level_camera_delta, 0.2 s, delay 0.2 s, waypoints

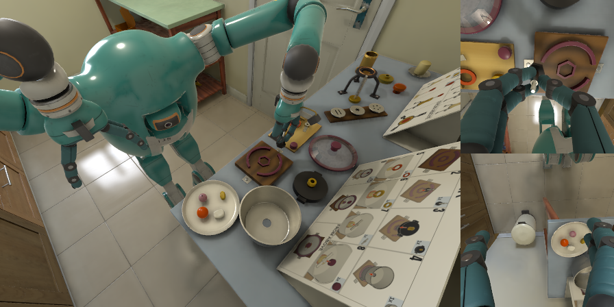R -277 347 262, 0 100 0, 72 0 69, 126, tips 0 -75 146, 12 74 147, -12 74 147. L 134 466 421, -2 100 1, -72 -1 -70, 0, tips 0 9 145, 12 -9 147, -12 -5 145. Base. Camera 1422, -4 79 62, 100 5 0

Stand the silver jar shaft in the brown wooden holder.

R500500500500500500500 L447508460500536502500t500497499i500506498m500500501 B500500500
